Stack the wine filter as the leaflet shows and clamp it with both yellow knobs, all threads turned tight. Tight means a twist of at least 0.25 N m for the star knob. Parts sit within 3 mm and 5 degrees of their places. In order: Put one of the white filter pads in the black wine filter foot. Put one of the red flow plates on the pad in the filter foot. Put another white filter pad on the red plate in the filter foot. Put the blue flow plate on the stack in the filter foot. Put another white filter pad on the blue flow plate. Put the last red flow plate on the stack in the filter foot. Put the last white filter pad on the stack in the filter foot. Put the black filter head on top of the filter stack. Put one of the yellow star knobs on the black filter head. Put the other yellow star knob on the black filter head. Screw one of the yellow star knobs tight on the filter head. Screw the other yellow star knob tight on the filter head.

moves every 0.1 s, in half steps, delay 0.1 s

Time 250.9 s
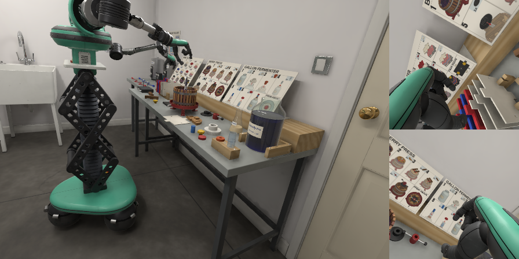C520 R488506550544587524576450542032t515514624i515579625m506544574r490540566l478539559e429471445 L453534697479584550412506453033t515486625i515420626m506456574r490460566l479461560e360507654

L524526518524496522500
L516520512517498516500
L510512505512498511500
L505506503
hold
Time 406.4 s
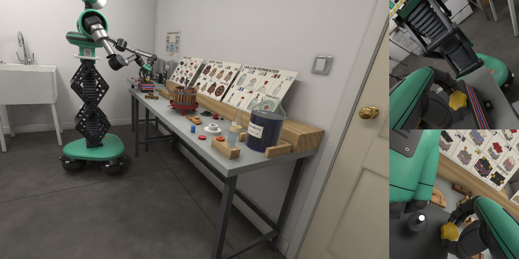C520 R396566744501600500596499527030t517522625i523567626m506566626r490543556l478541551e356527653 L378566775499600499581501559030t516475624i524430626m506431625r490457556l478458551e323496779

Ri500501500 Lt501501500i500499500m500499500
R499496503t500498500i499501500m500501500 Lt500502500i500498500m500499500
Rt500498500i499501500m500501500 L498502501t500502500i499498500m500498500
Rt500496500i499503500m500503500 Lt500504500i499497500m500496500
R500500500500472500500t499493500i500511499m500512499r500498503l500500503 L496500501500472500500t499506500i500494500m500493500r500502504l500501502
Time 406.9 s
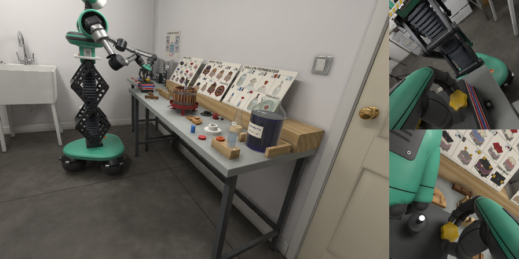C520 R396565744500600500596500528036t516519625i523570626m506569626r490543556l478541551e356527654 L378566775500600500581500559036t518478625i524427626m506428626r490457556l478458551e323496780

R498500501499434498500t499496500i501509499m500510499r500497504l500499503e530474447 L498500501500434500500t498505500i500496500r500501503l501502505
R498500501499406498500t499499500i501505499m500506499r500500505l501498506 L499500503500406500500r500502507l500501504
R498500501500392500500m500500499r500499503l500499504 L499498503500394500500r500500504
R498498501500390500500m500499500r500500502l500500503 L497498503498392501500t499501500r500500504l500500502e401554566
R500498500500394500500t500501500r500500502l500500502 L496498501498394501500r500500502
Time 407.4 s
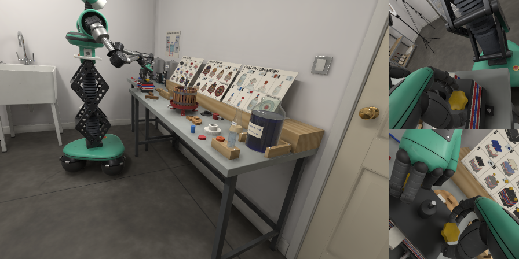C520 R395566744500600499554501584049t515515625i524578625m506578625r490541562l478540557e366517641 L378567775500600501523499597046t516484625i523422626m506422626r490459562l478460556e304508796

R498500501503396501500r500500503e549444502 L498500501498396501500r500500502
R497500499503398501500r500500502e553440521 L498500501498398501500r500500502l501500502
R501498497500398500500r500500502l501500501 L497500499498398501500
R503498497500394500500r500500502 L497502499500392500500r500501501
R498498501501388502500 L500502500499388498500l500501501
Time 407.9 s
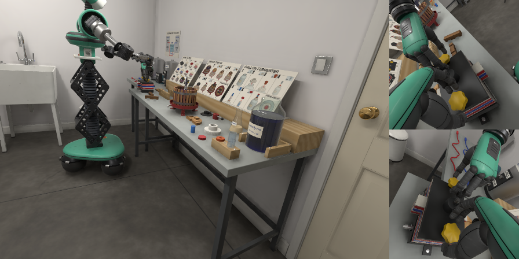C520 R395566744501600499463501593048t515515625i524578625m506578625r490541565l479540559e377506649 L378567775499600500434499575047t515484625i523422626m506422626r490459565l479460559e280517803

R498498501501386502500l500499501 L499500498499388498500
R499500498499386503500 L499500498500390500500e467546456
R499498498498388501500 L502500499500388500500
R499498498498388501500 L502502499502386499500
R499498498497386499500 L500502500502386499500
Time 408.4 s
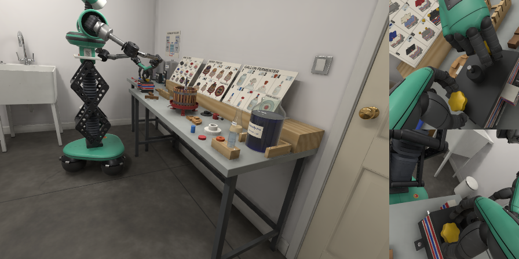C520 R395565744500600501401500516048t515515625i524578625m506578625r490541566l479539560e377500679 L378566774499600499402499482047t515484625i523422626m506422626r490460566l478461559e273528791

R500498500497404499500 L500500500502404499500
R500496500498448501500 L500500500503448501500
R501498497498484501500 L499500498503484501500
hold
R500500500
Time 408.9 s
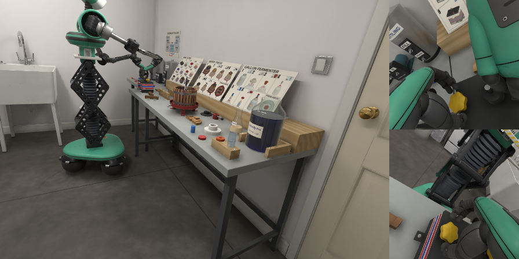C520 R395565743500600500407500463048t515515625i524578625m506578625r490541566l479539560e374496691 L379566774500600499426500433047t515484625i523422626m506422626r490460566l478461559e278533780

Rt500505500i500496500m500495500 Lt500495500i500505500m500505500
R501500502i500495500 L498500501i500506500
R503500501499500498500t499505500m500495500 L497502499501500502500t500495500i500506500m500506500
R503498501t499505500i500495500m500495500 Lt500495500i500507500m500506500
R502498499t499499500i500496500m500495500 L499500498t500495500i500507500m500506500
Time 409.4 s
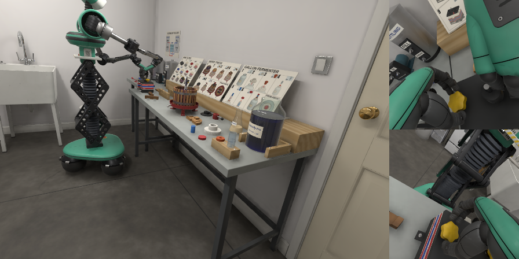C520 R396565744501600500407500463037t515520625i524573625m506572625r490541566l479539560e374495692 L378567774500600500425500433035t515479625i523429626m506429626r490460566l478461559e278533780

Ri500496500m500495500 Lt500500499i500502500m500506500
R500500500i500496500m500499500 Lt500497499i500504499m500502499
Ri500496500 Lt501489498i499508498m500505498r500500499l501500499
R502500499500514500500t500504499i500499500m500497499 L499500498500514500500t501481496i499511497m500508497r500500497l501500497
R502500499500550500500t501512498i499496499m500493498r500500498l500501498e518508457 L499498498500550500500t502479494i499512496m500510496
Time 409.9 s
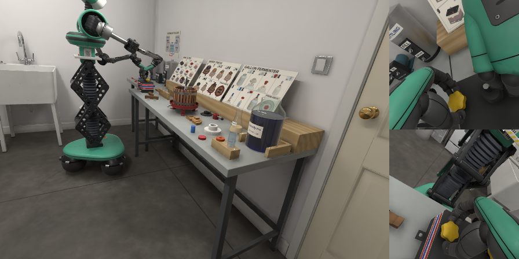C520 R396565744500600500406500466035t515519624i524569626m506570626r490541566l479539560e374496691 L378567774500600500423500436030t515477624i524431626m506432626r490460565l479461558e278532781

R500500500502582499500t502519496i499492498m500490497r500500497l501500497 L499498498500584500500t501479494i498513496r500500497l501499497
R500500500502602499500t502520495i498491497m500489496l501500497 L499498498500602500500t501480495m500510496r500500497l501499497e471458582
R500500500503610501500i498490497m500489496r500500497l501500497 L499496498500610500500i498513497
R500498500503614501500r500500497e508530376 L497496499497612499500r500500497l500500498
R500498500503614501500r500500497l500500498 L497496499497612499500
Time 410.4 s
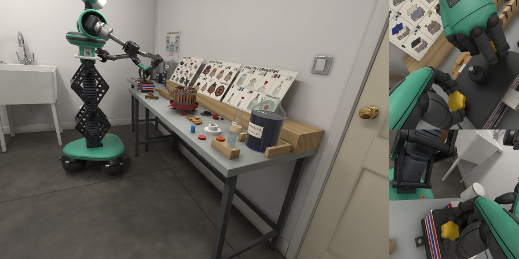C520 R396565744501600499410501543030t515523624i524568625m506568625r490541562l479539556e379503665 L378567774498600502401498511030t515477624i524432626m506432625r490460561l479460554e274522800

R499498498502614499500r500500497l500500498 L498496501497612499500t502480495r500499497l500500498
R499498498504612499500 L498496501497612499500
R498498501504608501500i499490498r500501497l500501498e475520420 L498496501497610499500
R498498501504606501500e454548445 L498496501498608501500r500499499l500499499
R498496501503608501500e431578473 L500496500498608501500
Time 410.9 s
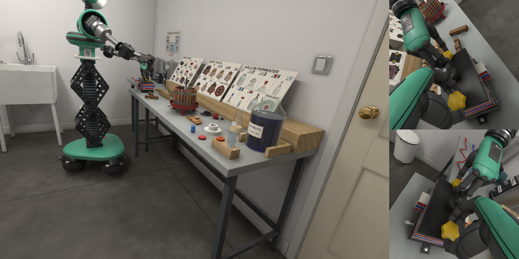C520 R396566744500600499499501600030t514523624i524568625m506568625r491541558l479540553e373510642 L378567775500600501466499594030t515476624i524432626m506432625r490459557l479460552e290512803

R500496500502610499500i498491498r499501498l500501499e426578498 L500496500498608501500
R500496500501612497500 L500496500500608500500r500499499l500499499
R501496502501612497500 L500498500500610500500
R503496501502614499500 L502498499500612500500
R500494500500604500500 L502498499500600500500
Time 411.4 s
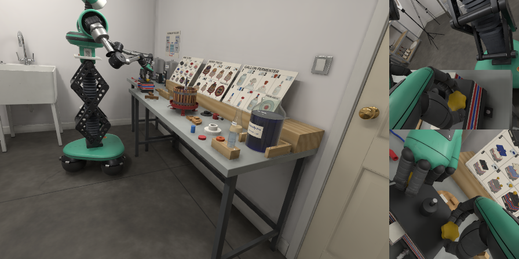C520 R396566744500600500578500562030t514523624i524568625m506568625r490542556l478541552e356527648 L378567775500600500554500584030t516476624i524432626m506432625r490458556l478458551e317500787

R500494500499564498500 L502498499500560500500
L500498500502522499500
Rt504520495r500501500l500501499
hold
Rt503514497i499494498m500492497 Lt500486497i499509498m500507498
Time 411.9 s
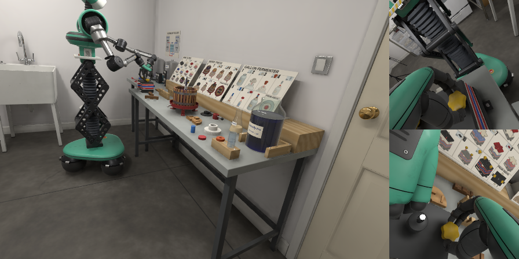C520 R396566744500600500596500528030t515523624i524568625m506568625r490543556l478542551e352530655 L378567775500600500581500559030t516476624i524431626m506432625r490458556l478458551e322496780

R501496502t500504499i500498499m500498499l500499501 Lt500496499i500503499m500502499
Rt499500500i500501500m500501500r500499500 Lt500501500i500499500m500499500
Rt499499500i500502500m500502500 Lt500501500i500499500m500499500
R498498501500502500500t500499500i500502500m500502500 Lt500502500i499498500m500498500
Rt500499500i500503500m500503500 Lt500502500i499498500m500498500
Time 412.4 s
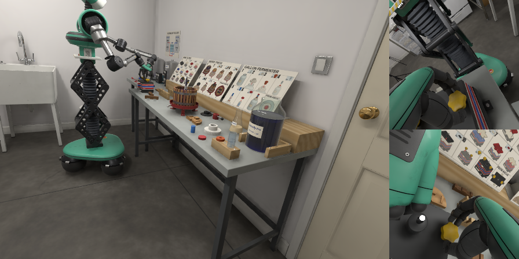C520 R396565744501600500596499528035t514520624i524569625m506570626r490542556l478541552e352530655 L378567775500600500581500559034t517479624i525429626m506430626r490458556l478458551e322496780

R498500501500490500500t501495500i500507500m500507500r500500502l501500501 L500500500500492500500t500506500i499493500m500494500r500501502l500501501
R500502500498456501500t501494500i500508500m500507500l500500503 L499500498500458500500t499506500i500493500m500493500r500501504l500501503
R499502498498422501500t501497500r500499506l501499503 L498498501500422500500t499504500i500495499l501502506
R497500499500400500500r500499504l501498504e550456430 L497498503500400500500t499501500i500499499r500501506
R497500499500390500500l501498503 L497498503500392500500l500500502
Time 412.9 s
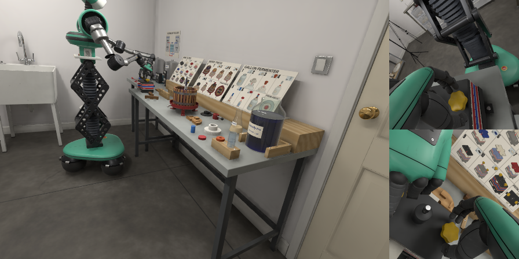C520 R395566744501600499564501577048t515515624i524578625m506577626r490541562l479539556e358525645 L378567775500600501534499594047t516484624i524422625m506422626r491460562l479461556e312503791

R499500498500390500500t500501500r500500502l501499503 L496498501498390501500r500501505l500500502e398548563
R499498498501392502500r500500502 L498498501498392501500r500500502l500501502
R499498498501394502500r500500502l500500502 L498498501498392501500r500500502l501501503
R501500497501394502500r500500502 L497500499499392498500
R502500499501392502500r500500502 L497500499499392498500
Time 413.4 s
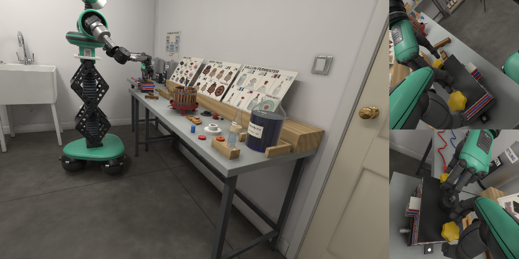C520 R396566744501600498471502596047t515516624i524578625m506577626r490541565l478539559e371512645 L378567774499600501440498580047t515484624i524422625m506422626r491460566l479461559e286514803

R500498500501392502500 L499500498499394498500
R498498501501392502500 L499500498499394498500
R500498500499392503500 L499500498499394498500
R498500501499390503500e515456615 L502500499499392498500
R498500501498390501500 L502500499502388499500
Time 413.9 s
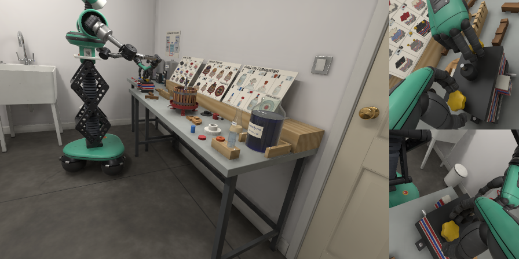C520 R396566744501600500407500537047t515516624i524578625m506577626r490541566l478539559e377505670 L378567774499600500400499504047t515484624i524422625m506422626r491460566l479461559e273522800

R502498499497388499500 L502500499502386499500
R500496500496388499500 L502498499502388499500
R500496500496420501500 L500500500502420499500
R499498498498466501500 L499500498503464501500
R499500498498492501500
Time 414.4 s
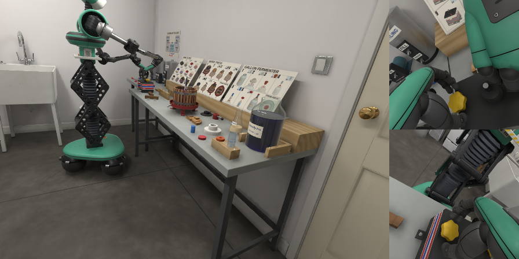C520 R396565744500600500407501463047t515516624i524578625m506577626r490541566l478539559e373496692 L378567774500600499426499433047t515484624i524422625m506422626r491460566l479461559e279531783

hold
L500500500502500499500
hold
Rt500501500i500499500m500498500 Lt500499500i500501500m500502500
Rt500505500i500495500m500495500 L497498499t500495500i500505500m500506500
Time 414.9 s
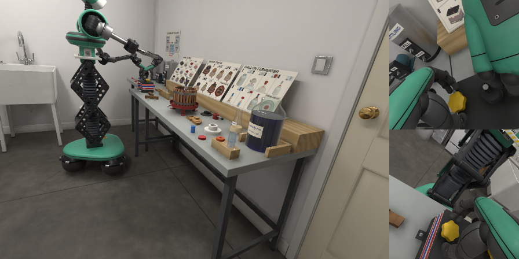C520 R396565744500600500407500462047t515516624i524578625m506577626r490541566l478539559e372496693 L378567774500600500426500433047t515484624i524422625m506422626r491460566l479461559e279531783

Rm500495500 L498498501500502500500
Rt500505500i500495500m500494500 Lt500495500i500505500m500506500
Rt500504500i500495500m500494500 L498498501500500500500t500496500i500505500m500506500
Rt500504500i500495500m500494500 Lt499496500m500506500
R499500498502502499500t500504500i500495500m500500499 Lt499495500i500505500m500506500
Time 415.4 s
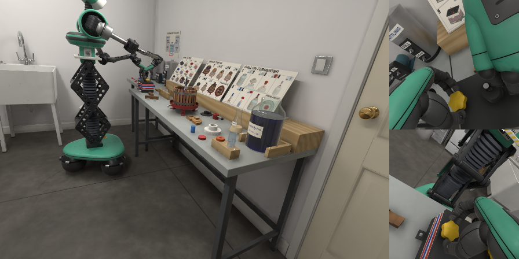C520 R396565744500600500407500462034t515522624i524570625m506570626r490541566l478539559e372496693 L378566774500600500425500433033t515478625i524429625m506431626r491460566l479461559e279531783

Rt500502500i499499500m500497499 Lt500495499i500502500m500503499
Rt501509498i499497499m500494498r500500499l500501499 Lt501487497i499505499m500506497r500500497l500499498
R500500500500526500500t501515496i499494498m500491497r500500497l501500497 L500500500500528500500t502480494i499509497m500510495l500500497
R500500500500564500500t501514497l501501497 L500500500500566500500r500500497l501500497
R500500500500594500500t502515497i499494499m499491497r500500497e526530408 L499498498500594500500t501479494i499511497m500511496r500500497l501500498
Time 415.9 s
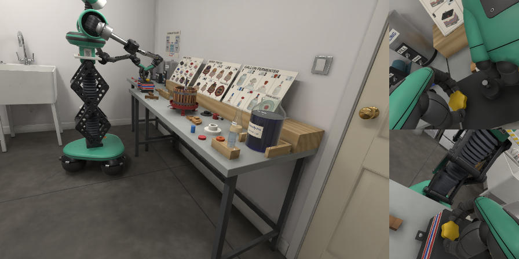C520 R396565744501600500401501484031t514523624i524569625m507569625r490541563l479539557e375499687 L378567775499600501412500452030t516476624i524430625m506432625r491460563l479461557e276529788

R499500498502606499500t502517496i499493499m499490497r500500497l501501498 L499498498500606500500t500480495l501499498
R499500498503610501500t502519495i498492498l500500498 L499498496497610499500r499500497l500500498
R499500498503608501500m500490497r500500497l500500498 L497498497497608499500i498511498r499500497l500500498
R499500498503608501500l500500498 L497498499497606499500
R497498499504608499500r500501497l500501498e484518394 L497496499498606501500t502480495m500512496r500499497l500499498
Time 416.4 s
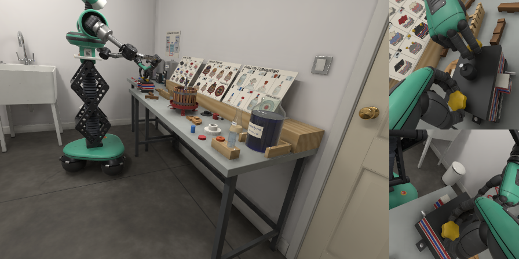C520 R396566744500600499432501574030t514524624i523569625m506569625r490541559l479540554e376508657 L378567775500600501411499546030t515476624i524430625m506432625r490460559l479461554e276517805

R497498499504606499500 L497496499498608501500
R498500501503606501500e469522428 L497498499498608501500
R496498501503608501500t503518495i499491498m500489496r500501498l500501499e443556457 L498498501497608499500r500499499l500499499
R498498501502610499500e423576482 L498498501498610501500
R500498500501612497500 L498498501500612500500
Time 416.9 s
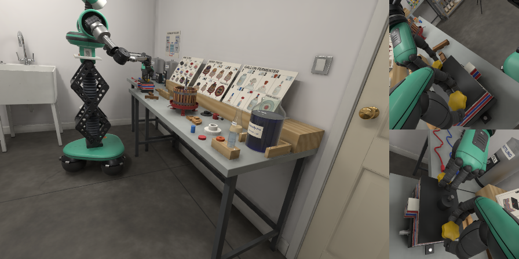C520 R396566744499600499524501597030t514524624i524569625m506569626r490542556l478541551e364519641 L378567775500600500490500600030t515476624i524430625m506432626r490459557l478459551e297509801

R500498500501614497500 L497498499500612500500t503480495r500499499l500499499
R501498502502614499500 L497500499500612500500
R501496502500614500500 L500500500502610499500
R499496503499592498500 L498500501502590499500
R499496503499548496500 L498500501503548501500
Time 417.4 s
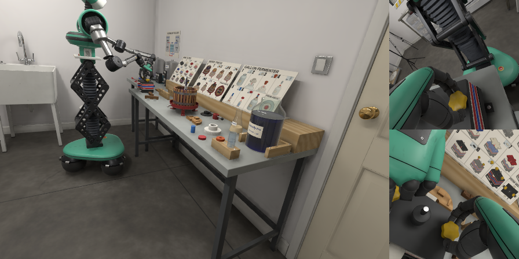C520 R395566744500600501594500534030t515523624i524569625m506569625r490542556l478542551e349532654 L378567775500600500577500564030t517477625i524431625m506433625r490458556l478458551e321497783

hold
R501496502497502499500
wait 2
Rt502511498i499496499m500495498 Lt500488497i499506498m500506498
Rt500501500i500499500m500499500 Lt500499500i500501500m500501500
R498498501t500499500i500501500m500501500 Lt500501500i500499500m500499500
R498498501500502500500t500499500i500502500m500502500 Lt500501500i500498500m500498500
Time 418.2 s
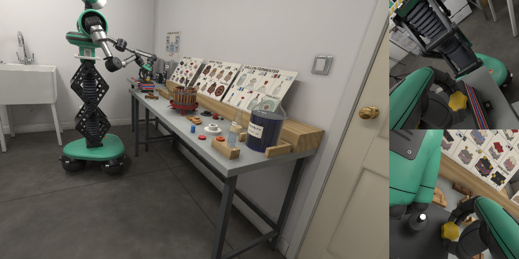C520 R396566744501600500596500528033t514521624i524569625m506569626r490542556l478542551e348532656 L378567775500600501581500559032t516478625i524430625m506432626r490458556l478458551e322496781

Rt500499500i500503500m500502500 Lt500502500i500498500m500498500
R498500501500494500500t500498500i500503500m500502500 L500502500500494500500t500502500i500497500m500498500
R500500500500460500500t501494500i500506500m500507500r500499502l500499502 L500500500500462500500t500507500i500493500m500490499r500501502l500501501
R499502498500424500500t501496500r500498506l500499503 L500498500499424498500t499505500i500494500m500491499r500502506l501502505
R499500498499400498500i500504500l501497504 L499498503499402498500t499503500m500494500l500502504e420546581
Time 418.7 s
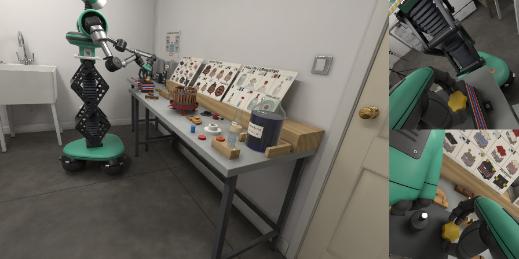C520 R395566744500600500585500553045t515516624i524576625m506577626r490541559l478541553e352530650 L378567775500600501562499579046t516484625i524423626m506423625r490459559l478459552e317500787

R497498499499390498500l501499505 L499498503498392501500m500499500l501502504
R499498498500388500500r500500502 L498498501498388501500r500500502l501502503
R499500498501388502500r500500502l500500503 L498496501497388499500r500500502l501501503
R502498499501390502500r500500502 L498496501499390498500t500499500r500500502e393534546
R502498499501392502500r500500502l500500502 L498498501499392498500r500500502
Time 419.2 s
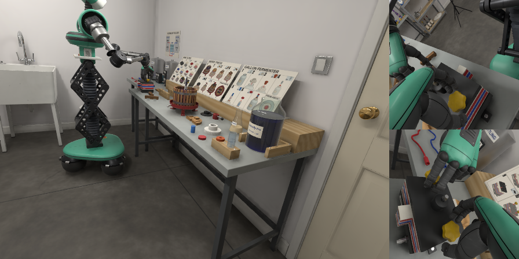C520 R395566744501600499500501600047t515516624i524577625m506578626r490540564l479539559e367517643 L378567775499600501466498594048t515485625i524422625m506422625r490460564l479462558e291511803

R502498499501392502500r500500502 L500500500497392499500r500500502l500500501
R500498500501392502500 L499500498497392499500l500500501e426528504
R500498500500392500500 L499498498499394498500e439542479
R500498500500392500500 L501498497501394497500
R500498500498390501500 L502498499501392497500
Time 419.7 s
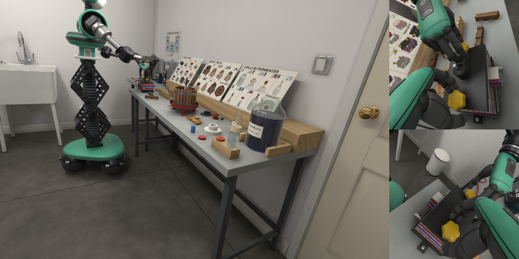C520 R396566744502600500423501563047t515516624i524577625m506578626r490540566l479539560e375509664 L377567775499600500406499533047t515484625i524422625m506422625r490460566l479462559e273520802

R498500501496388501500 L502498499501388497500
R499498503496388501500 L502498499502386499500
R501496502498390501500 L502498499502388499500
R500496500497420499500 L500498500502420499500
R499498498497464499500 L499498498502464499500
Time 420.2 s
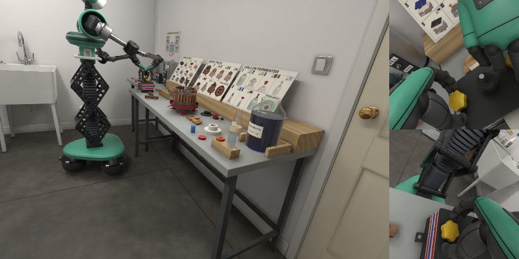C520 R396565744500600501406501466047t515516624i524577625m506578626r490540566l479539560e373498691 L378567775500600499423499436047t515484625i524422625m506422625r490460566l479461559e277531783

hold
hold
R500498500t500501500i500499500m500498500 Lt500499500i500501500m500501500
Rt500505500i500495500m500494500 Lt500495500i500505500m500505500
R502500499498500501500 L501498497
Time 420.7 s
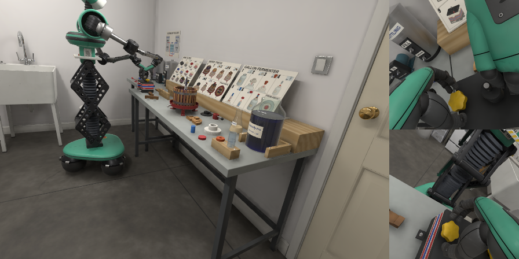C520 R396565744501600500407501463043t515517624i524576625m506576626r490540566l479539560e372497692 L378567775500600500426500433044t515483625i524424626m506423625r490460566l479461559e278532782

Rt500505500i500495500m500494500 Lt500495500i500505500m500505500
R500498500t500504500i500496500m500494500 Lt500495500i500505500m500505500
Rt500504500i500496500m500494500 L500500500500502500500t499495500i500505500m500505500
Rt500504500i500495500m500499499 Lt499500500i500505500m500505500
R500500500500506500500t500504499i499499499m500496498 L500498500500506500500t500498499i500501500m500501500
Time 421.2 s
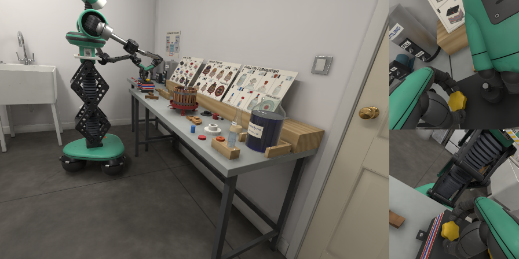C520 R396565744500600499407500463033t515522625i524570625m506570626r490540566l479539560e372497693 L378567774500600500425500434033t515478625i524430626m506430625r490460566l479461559e278532782

R500500500500538500500t501512497i499496499m500493497r500500498l500500498 L500500500500538500500t501490498i499504499m500503499r500500499l500499500
R500500500502574499500t501517496i499493498m500490497r500500497l501500497 L500500500500574500500t501482496i499508498m500506498r500500497l500499498
R499500498502598499500 L500498500500598500500t501478494i499511497m500509497l501500497
R499500498503608501500t501517495i499492498m499489496r500500497l501501497e512548383 L499498498500610500500r500500497l501500497
R499500498503612501500t502519495i499492498r500500497 L499498498499612498500t501479494i499511497m500509497r500500497l501499498
